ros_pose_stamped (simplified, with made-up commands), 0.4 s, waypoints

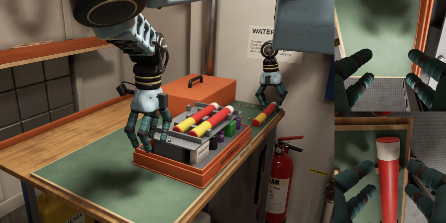R 261 -495 951, -14 0 -99, -99 -1 14, 40, tips 19 -28 131, 19 28 131, -19 28 131, -19 -28 131. L 346 219 1048, 0 0 -100, 1 -100 0, 44, tips 19 30 131, 19 -30 131, -19 -30 131, -19 30 131. Base. Camera -77 761 1382, 53 -77 -36, -83 -56 -1
right_pose: {position: {x: 0.2611, y: -0.4950, z: 0.9506}, orientation: {x: 0.707, y: -0.704, z: -0.049, w: 0.049}}
right_gripper: {position: 0.0401}
right_thumb: {thumb_x: 0.0189, thumb_y: -0.0282, thumb_z: 0.1309}
right_index: {index_x: 0.0186, index_y: 0.0281, index_z: 0.1308}
right_middle: {middle_x: -0.0186, middle_y: 0.0283, middle_z: 0.1309}
right_ring: {ring_x: -0.0186, ring_y: -0.0282, ring_z: 0.1307}
left_pose: {position: {x: 0.3464, y: 0.2192, z: 1.0482}, orientation: {x: -1.000, y: -0.006, z: 0.000, w: 0.000}}
left_gripper: {position: 0.0442}
left_thumb: {thumb_x: 0.0187, thumb_y: 0.0302, thumb_z: 0.1308}
left_index: {index_x: 0.0186, index_y: -0.0303, index_z: 0.1309}
left_middle: {middle_x: -0.0186, middle_y: -0.0303, middle_z: 0.1309}
left_ring: {ring_x: -0.0186, ring_y: 0.0302, ring_z: 0.1308}
base: {forward: 0.0000, left: 0.0000, turn_left: 0.000}

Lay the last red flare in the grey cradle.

right_pose: {position: {x: 0.2610, y: -0.4956, z: 0.9318}, orientation: {x: 0.707, y: -0.704, z: -0.048, w: 0.049}}
right_gripper: {position: 0.0182}
right_thumb: {thumb_x: 0.0189, thumb_y: -0.0162, thumb_z: 0.1309}
right_index: {index_x: 0.0186, index_y: 0.0163, index_z: 0.1308}
right_middle: {middle_x: -0.0186, middle_y: 0.0163, middle_z: 0.1309}
right_ring: {ring_x: -0.0186, ring_y: -0.0170, ring_z: 0.1308}
left_pose: {position: {x: 0.3467, y: 0.2190, z: 1.0481}, orientation: {x: -1.000, y: -0.006, z: 0.000, w: 0.000}}
left_thumb: {thumb_x: 0.0187, thumb_y: 0.0304, thumb_z: 0.1308}
left_index: {index_x: 0.0186, index_y: -0.0306, index_z: 0.1309}
left_middle: {middle_x: -0.0186, middle_y: -0.0307, middle_z: 0.1309}
left_ring: {ring_x: -0.0186, ring_y: 0.0305, ring_z: 0.1308}
base: {forward: -0.0001, left: 0.0001, turn_left: 0.000}
